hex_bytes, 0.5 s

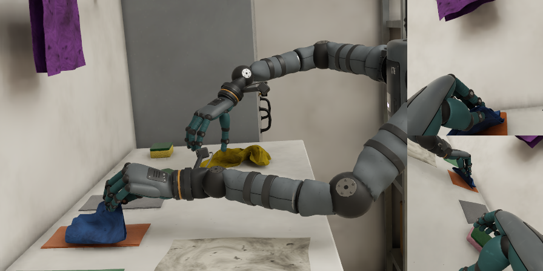R -6 308 1401, -19 98 -10, -73 -21 -65, 81, tips 15 -1 124, 21 94 126, 4 95 125, -12 95 122, -27 94 107. L -212 326 1069, -77 56 29, 63 72 27, 2, tips 16 -34 126, 26 -50 126, 5 -51 127, -13 -48 122, -27 -49 110. Camera 401, -2 19 98, 100 8 0

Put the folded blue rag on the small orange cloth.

80080080080080080028D8008008008008008008008008008008008008008008008269C684774C69BA4BFFF800800800800800800800800800800800800800800800
